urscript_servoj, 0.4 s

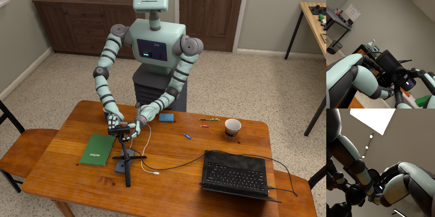R joints 77 15 -87 49 83 76 -46, 688 52 319, 90 45 1, -2 1 100, 28, tips 13 16 104, 17 57 105, 3 57 105. L joints 34 -11 4 85 -21 -19 112, 674 86 285, 76 -64 10, -64 -77 -1, 28, tips 13 -11 104, 13 -68 106, 5 -37 62. Torso joints 265. Base. Camera 1270 564 1151, -66 -29 -69, -37 93 -4
servoj([1.3371, 0.2689, -1.5175, 0.8490, 1.4441, 1.3277, -0.7998]) # right
rq_move(165) # right
set_thumb([0.013, 0.016, 0.104]) # right
set_index([0.017, 0.057, 0.105]) # right
set_middle([0.003, 0.057, 0.105]) # right
servoj([0.6016, -0.1985, 0.0764, 1.4767, -0.3686, -0.3360, 1.9535]) # left
rq_move(165) # left
set_thumb([0.013, -0.011, 0.104]) # left
set_index([0.013, -0.068, 0.106]) # left
set_middle([0.005, -0.037, 0.062]) # left
set_torso([0.265])
set_base([0.000, 0.000, 0.0000])

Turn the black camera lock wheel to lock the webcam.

servoj([1.3367, 0.2716, -1.5164, 0.8540, 1.4472, 1.3257, -0.8019]) # right
rq_move(213) # right
set_thumb([0.016, 0.049, 0.092]) # right
set_index([0.017, 0.037, 0.098]) # right
set_middle([0.004, 0.046, 0.101]) # right
servoj([0.6035, -0.2065, 0.0796, 1.4750, -0.3779, -0.3312, 1.9535]) # left
rq_move(175) # left
set_thumb([0.013, -0.014, 0.104]) # left
set_index([0.013, -0.065, 0.106]) # left
set_base([0.000, 0.000, -0.0003])
